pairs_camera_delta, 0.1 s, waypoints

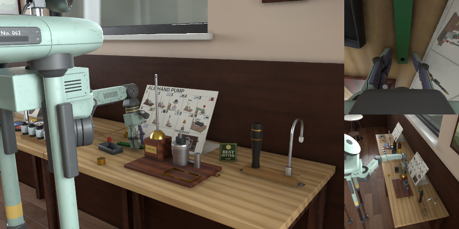R -156 133 1635, 17 98 13, 51 -20 83, 52. Base. Camera 522, -2 -97 -23

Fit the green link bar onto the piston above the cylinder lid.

position x=+1 y=+1 z=+1 rotation rx=+0.1 ry=+0.3 rz=+0.1 | base forward=+0 left=+0 turn_left=+0.0
